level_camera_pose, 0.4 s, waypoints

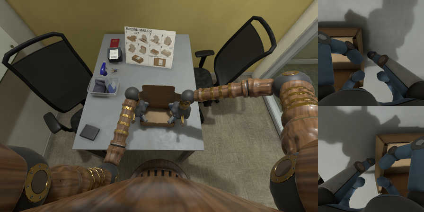R 128 957 411, -11 99 0, -66 -8 75, 11, tips 0 2 178, 35 0 135, 0 33 133, -34 0 133. L -153 953 427, -2 100 0, -74 -1 -67, 14, tips 0 0 179, 34 -1 133, 1 -34 133, -35 0 132. Base. Head 1 62. Camera 1004, 0 89 47, 100 0 0
R532739353489599500434492575011t500500500i500500500m500500500r500500500 L462738357498600500426499433014t500500500i500500500m500500500r500500500 B500500500 E500500

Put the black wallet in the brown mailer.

R539727351503600500433502574013t500499501i499500497m500501500r501500500 L455727355496600500426497433015i500501499m499500499
